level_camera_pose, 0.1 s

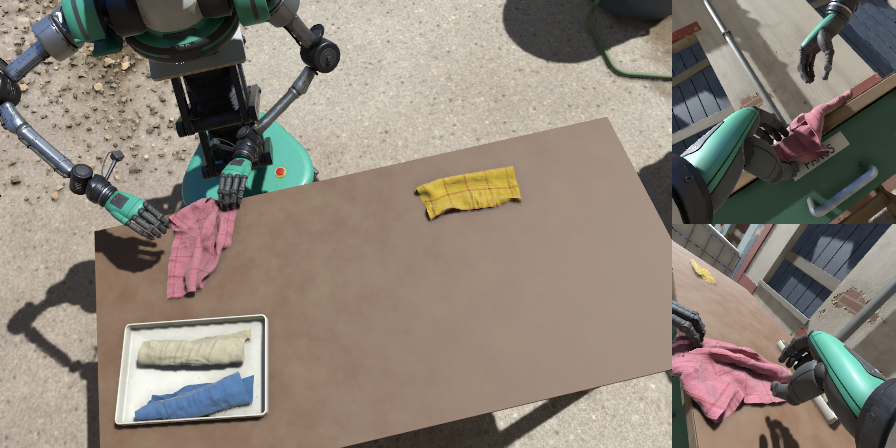R -546 1254 591, 48 84 -27, 72 -55 -42, 32, tips 15 24 124, 21 71 125, 4 70 125, -13 71 121, -28 73 109. L -405 1364 704, -13 48 -87, 7 88 47, 43, tips 15 -17 125, 21 -75 125, 4 -75 125, -13 -76 121, -27 -76 109. Base. Camera 2154, -6 91 42, 100 7 0
R364814398548584473572445458032t500500500i500500500m500500500r500500500l500500500 L399841426487548413507588547043t500500500i500500500m500500500r500500500l500500500 B500500500

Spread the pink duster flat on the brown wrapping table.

L398841427487548413507588547035t500496500i500505500m500505500r500505500l500505500
